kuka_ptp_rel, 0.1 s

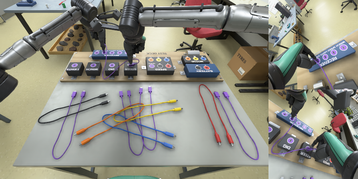R joints 111 18 -101 89 64 -75 81, 593 13 85, -1 0 -100, 100 -9 -1, 9, tips 15 30 124, 15 64 125, 7 43 74, -10 40 66, -21 39 60. L joints 86 26 -66 66 47 -73 40, 714 154 70, -1 2 -100, -100 -6 1, 0, tips 14 -38 124, 17 -52 125, 6 -45 63, -10 -43 57, -22 -42 52. Torso joints 197. Base. Head 0 40. Camera 162 0 398, 64 0 -77, 0 -100 0

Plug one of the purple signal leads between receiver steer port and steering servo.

R: GRIP(10.9)
R: SET_thumb({thumb_x -0.1, thumb_y -2.4, thumb_z 0.0})
R: SET_index({index_x 0.1, index_y 2.3, index_z 0.0})
L: PTP_REL {A1 0.08, A2 -0.01, A3 0.04, A4 0.00, A5 0.03, A6 -0.09, A7 -0.03}
L: GRIP(0.3)
L: SET_thumb({thumb_x 0.0, thumb_y 1.7, thumb_z 2.0})
L: SET_index({index_x -0.7, index_y -3.1, index_z 1.2})
